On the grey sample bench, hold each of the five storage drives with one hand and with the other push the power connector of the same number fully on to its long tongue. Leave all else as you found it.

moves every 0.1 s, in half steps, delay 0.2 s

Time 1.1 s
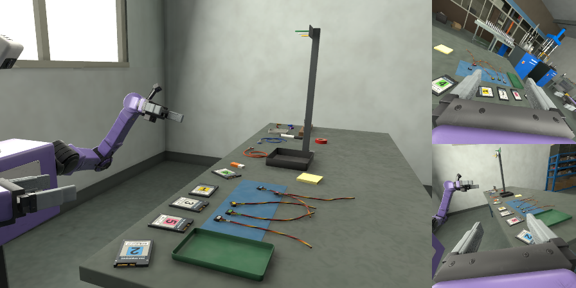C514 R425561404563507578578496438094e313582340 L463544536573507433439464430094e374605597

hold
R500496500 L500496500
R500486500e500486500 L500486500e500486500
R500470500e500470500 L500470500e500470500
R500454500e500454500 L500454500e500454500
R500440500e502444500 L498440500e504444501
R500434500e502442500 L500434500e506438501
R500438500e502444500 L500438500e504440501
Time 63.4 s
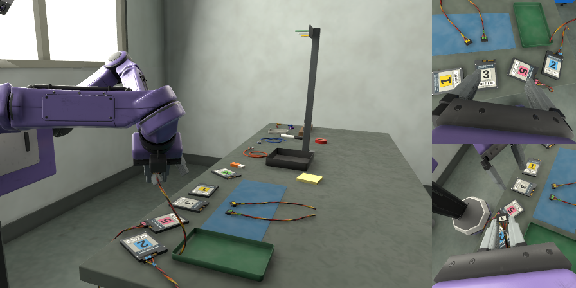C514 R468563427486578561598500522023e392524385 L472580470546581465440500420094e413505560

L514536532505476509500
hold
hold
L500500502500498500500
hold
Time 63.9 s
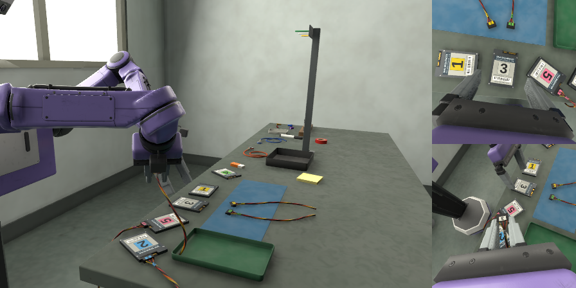C514 R468563427486578561598500522023e392524385 L476590479546587480460500408094e416505557

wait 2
L503514496500500500492
L505528495
L507542495
L506546497
L504540499e515508482
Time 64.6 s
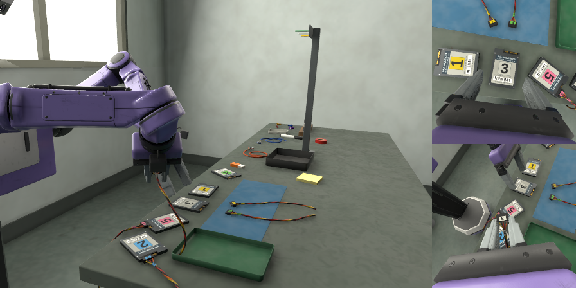C514 R468563427486578561598500522023e392524385 L476593479546587480461500408086e418506555

L502530498
hold
hold
hold
hold
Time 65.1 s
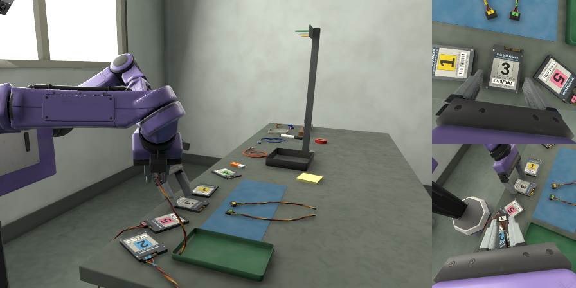C514 R468563427486578561598500522023e392524385 L477600478546587480461500408086e420508553

L500500500500500500460
L500500500500500500460
L500500500500500500460
L500500500500500500490
L500494500500502500490
L498482498500502500490
L497464495500508500500
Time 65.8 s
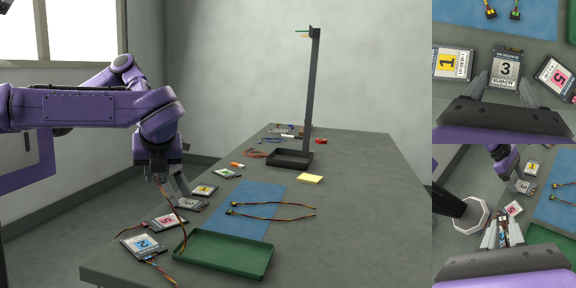C514 R468563427486578561598500522023e392524385 L477600478546586480461500408069e420508553

L493448489500518500500
L490436483500530500500
L487434478500538500500
L487432476500542500500
L485434474500542500500
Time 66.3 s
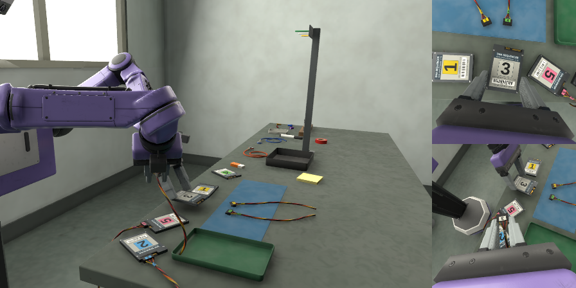C514 R468563427486578561598500522023e392524385 L476592477544587476453500412069e417506556

L486434472500544500500
L482438471500544500500
L484438472500544500500
L482438469500544500500
L482438467498544500500
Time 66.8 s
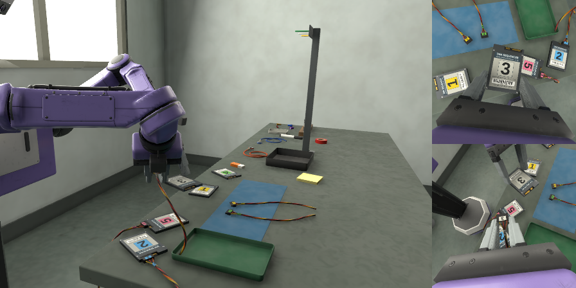C514 R468563427486578561598500522023e392524385 L473577471534587463426500433069e415508562

L479440465498544500500
R497500506 L477444462500542500500
R496500516 L475448458500542500500
R495500524 L475456458500540502500
R494500527 L479468463500534502500
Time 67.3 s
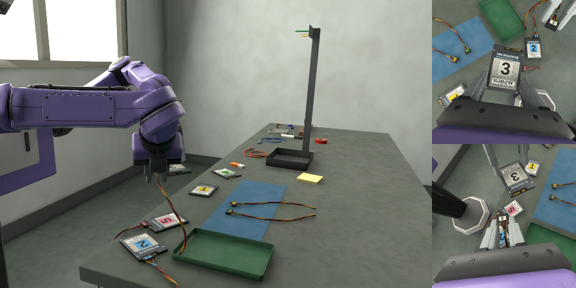C514 R468563428486578561598500522023e392523385 L469565464521587454409500460069e416509561

R494500525 L485480474500524500500
L492490487
L497494495498504500500
L498498500
hold
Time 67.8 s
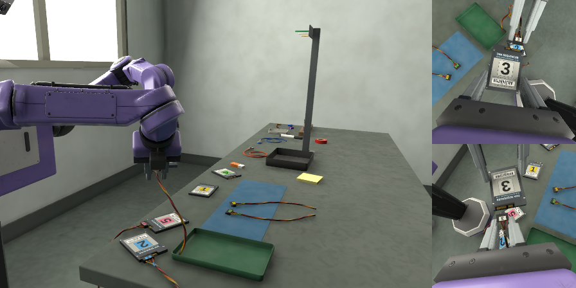C514 R467563432486578561598500522023e391522386 L465559458511587452402500478069e418509558

hold
R498498502502502500500
R495496505
R495496507502502500500
R497498508
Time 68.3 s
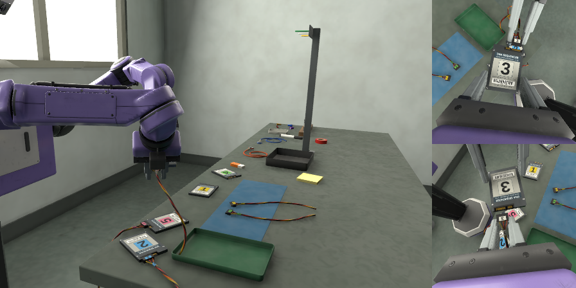C514 R466563433487578562598500521023e391522385 L465559458511586451402500478069e418509558

R499500508
R499500508
R497500510
R496498512
R496498514
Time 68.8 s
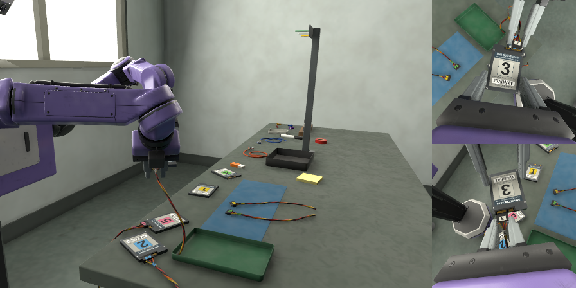C514 R466563435487577562598500521023e391521385 L465559458511587451402500478069e418509558

R496498518
R495500522
R494498525
R494498525
R494498525
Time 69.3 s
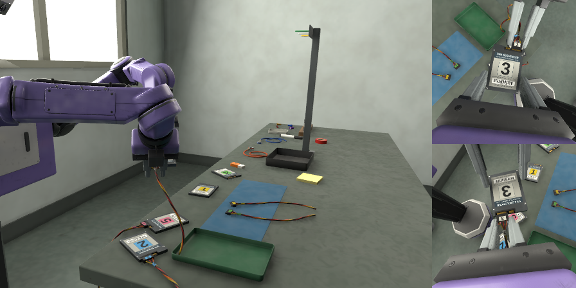C514 R466563436487578561598500520023e390520385 L465559459510587452402499479069e418509558

hold
hold
hold
R497500508
R500500500
R501500492
